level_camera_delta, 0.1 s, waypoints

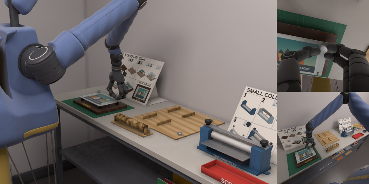R -127 705 2215, 0 100 0, 72 0 -69, 12, tips 0 -18 158, 15 19 160, -15 14 162. Camera 766, 0 29 96, 100 -1 0

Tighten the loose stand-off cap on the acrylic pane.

R500501502500575500488t500512493i500488495m500487493
